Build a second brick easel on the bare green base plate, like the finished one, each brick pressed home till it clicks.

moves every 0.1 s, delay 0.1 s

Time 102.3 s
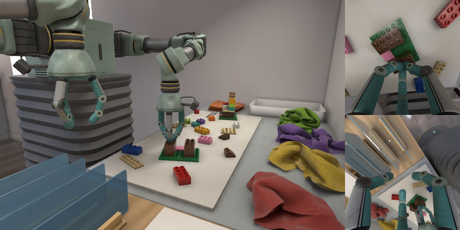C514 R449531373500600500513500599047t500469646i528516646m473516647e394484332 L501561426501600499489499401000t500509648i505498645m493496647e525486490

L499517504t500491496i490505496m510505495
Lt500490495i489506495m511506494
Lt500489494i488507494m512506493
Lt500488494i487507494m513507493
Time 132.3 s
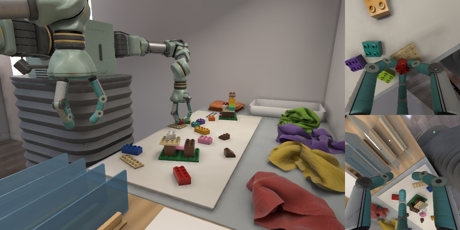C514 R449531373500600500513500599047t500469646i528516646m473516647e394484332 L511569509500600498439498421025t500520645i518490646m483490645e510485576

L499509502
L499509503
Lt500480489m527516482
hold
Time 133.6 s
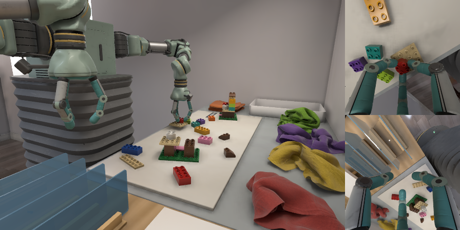C514 R450531373500600500513500599047t500469646i528516646m473516647e394484332 L512565503500600498443498418025t500521645i518490645m482491645e515483568

L503482446500491500500e528492445
L503483445500490500500e526491443
L503484446500490500500
L502484445499490500500
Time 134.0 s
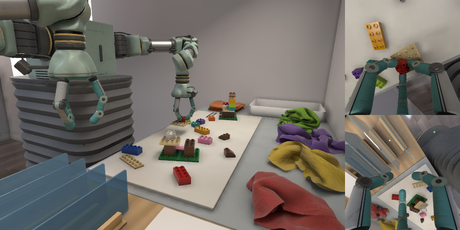C514 R450532373500600500513500599047t500469646i528516646m473516647e394483332 L513559483500600499453499412025t500521645i518490645m482491645e525480549

L502489445499491500500
L503490445499490500500
L504489445500490499500
L503488445500490499500
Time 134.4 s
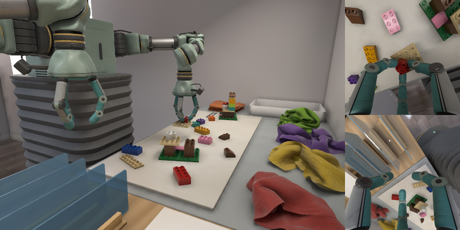C514 R450532373500600500513500599047t500469646i528516646m473516647e394484332 L515555463500600498464498407025t500521645i518490645m482491645e529479529

L503486446499491499500
L502486447499491500500
L502493451499491500500
L502501456499492500500
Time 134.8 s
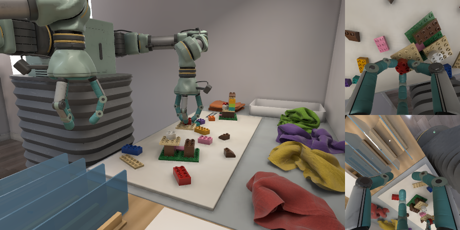C514 R450532373500600500513500599047t500469646i528516646m473516647e394483332 L516550443501600498475499403025t500521645i518490645m482491645e529478510

L502508465499493500500
L502509473500495500500
L501507482
L500505490500498499500
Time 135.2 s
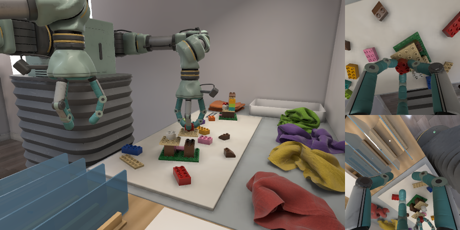C514 R450532373500600500513500599047t500469646i528516646m473516647e394483332 L517553430500600499483499401025t500521645i518490645m482491645e527481498

L500503496499499499500
hold
hold
hold
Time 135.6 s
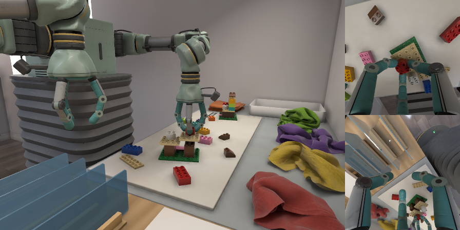C514 R450532373500600500513500599047t500469646i528516646m473516647e394483332 L517554428501600498485498401025t500521645i518490645m482491645e527482497

hold
hold
hold
L500498502
hold
hold
L499499502
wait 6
L500501501
L500503501501500500500
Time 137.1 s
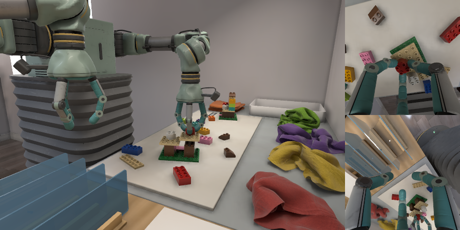C514 R450532373500600500513500599047t500469646i528516646m473516647e394483332 L517554428501600498485498401025t500521645i518490645m482491645e527482498

L500505501
L500504501501501500500
hold
L499500502
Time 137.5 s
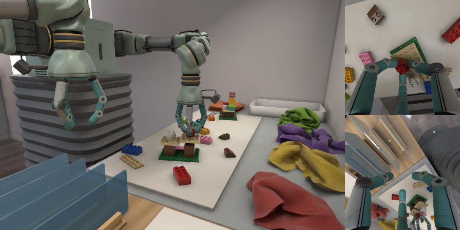C514 R450532373500600500513500599047t500469646i528516646m473516647e394483332 L517556428501600499484499401025t500521645i518490645m482491645e527483497

L499499502
hold
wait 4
L499499501500500499500
L499500501
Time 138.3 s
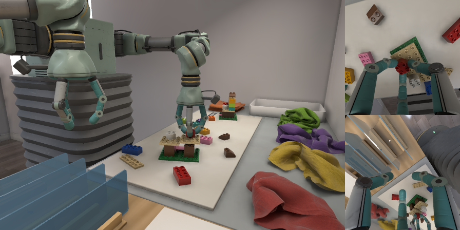C514 R450532373500600500513500599047t500469646i528516646m473516647e394483332 L517556428501600499484499401025t500521645i518490645m482491645e527483497

L499501501501500499500
L499501501
L499502501
L499502502
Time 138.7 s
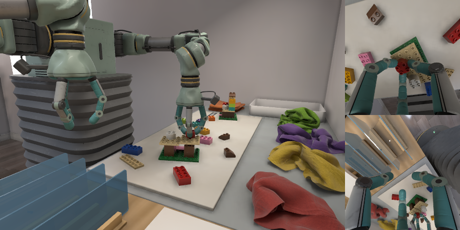C514 R450532373500600500513500599047t500469646i528516646m473516647e394483332 L517557428502600500484501401025t500521645i518490645m482491645e526483496

L499504502
L500504502
L500506502
L500509503
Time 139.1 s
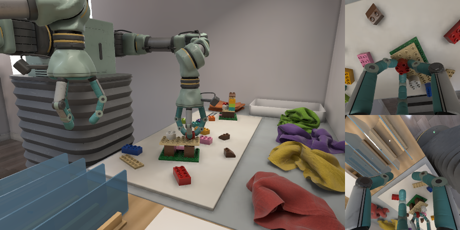C514 R449531373500600500513500599047t500469646i528516646m473516647e394483332 L517558428502600500484500401025t500521644i518490645m482490645e526484496

L499511503
L499512503
Lt500481491i473517482m528515482
L499510503
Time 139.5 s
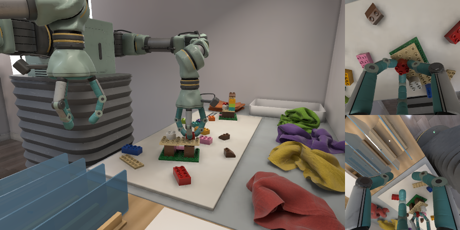C514 R449531373500600500513500599047t500469646i528516646m473516647e394484332 L517559428503600499484500401025t500520644i518489645m483490645e526484496

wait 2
L499504502t500490496i485509493m515509493
L499499502t500501500i499500500m501500500
L499498501t500501500i501499500m499499500
L499498501t500502500i502499500m498499500
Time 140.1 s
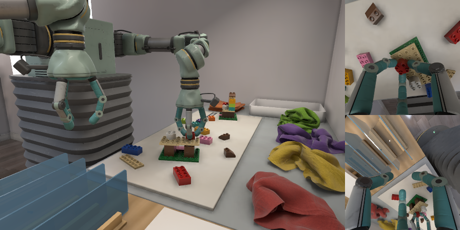C514 R450532373500600500513500599047t500469646i528516646m473516647e394484332 L517558428502600500484500401028t500521644i519489646m481489646e526484496

L499493502t500502500i502499500
L499487502500500501500t500502500m499500500
L499481502
L500479501500500502500t500501501i502499500m497498500
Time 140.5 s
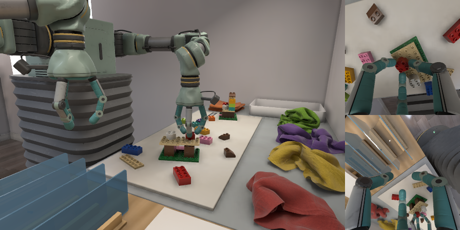C514 R449532373500600500513500599047t500469646i528516646m473516647e394483332 L517555428501600500484501401032t500524644i521487646m480488646e526482496

L500484501t500503501i503499500m496498500
Lt500504502m496498501
Li502499500
Lt500502501
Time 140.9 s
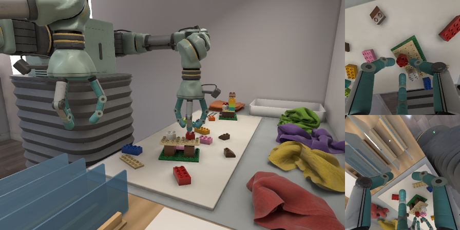C514 R450532373500600500513500599047t500469646i528516646m473516647e394483332 L517551428500600500484500401041t500528646i524486646m475486646e526479497

Lt500502500
L499499501t500497500i497502500m503502500
L499499499t500496500m504502500
L499499496i497502500m504502500
L498499493500499500500t500496500i497502500m504502500
L498499490t500496500i497502500m504502500
